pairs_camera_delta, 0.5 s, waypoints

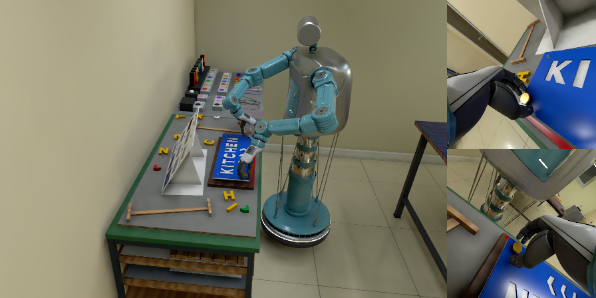R 143 -80 1975, 1 87 50, 98 8 -16, 41, tips 15 19 125, 24 74 125, 6 75 126. L 103 114 1640, -5 88 48, 60 -36 72, 36, tips 15 -21 124, 24 -72 125, 6 -72 125. Base. Camera 1820, 2 -86 -50

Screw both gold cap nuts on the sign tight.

R: position x=-1 y=+2 z=-1 rotation rx=-0.4 ry=+17.2 rz=+10.0 grip=-35 thumb thumb_x=+1 thumb_y=+15 thumb_z=-1 index index_x=+0 index_y=-13 index_z=+1 middle middle_x=+0 middle_y=-13 middle_z=-1 | L: position x=-1 y=+1 z=+0 rotation rx=-0.5 ry=+16.5 rz=+9.1 grip=-22 thumb thumb_x=+0 thumb_y=-9 thumb_z=+1 index index_x=+0 index_y=+9 index_z=+0 middle middle_x=+0 middle_y=+11 middle_z=+0 | base forward=+0 left=+0 turn_left=+0.0
